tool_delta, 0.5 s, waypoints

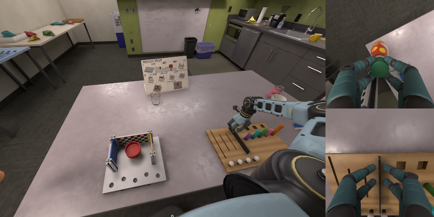R 461 616 438, 0 100 0, 98 0 18, 15, tips 19 -16 131, 19 16 131, -19 16 131, -19 -16 131. L -613 279 109, 0 100 0, 28 0 96, 16, tips 19 16 130, 19 -16 130, -19 -13 130, -19 12 130. Base. Camera 1426, 0 71 71, 100 0 0

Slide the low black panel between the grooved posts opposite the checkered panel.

R500500510500500500501t500500500i500501500m500501500r500500500 L499500498500500500485t499475487i506536476m507528483r507471483 B500500500
